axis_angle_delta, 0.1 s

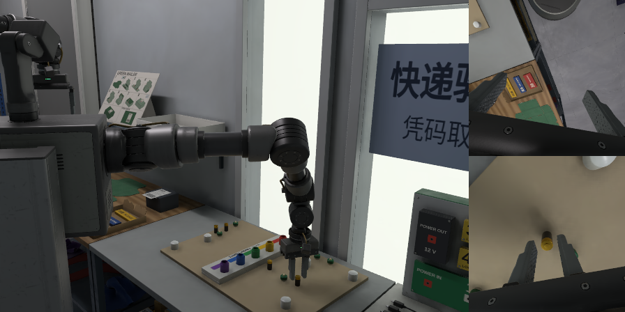R 119 -725 51, 0 0 -100, -10 99 0, 30. L 456 28 541, 0 0 -100, 0 100 0, 110. Base. Camera -973 -303 737, 95 -19 -25, -19 -98 0

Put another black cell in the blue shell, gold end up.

right position: 0.0 0.0 0.0; gripper: 1.0
left position: 0.0 0.0 0.0
base: 0.0 0.0 0.0
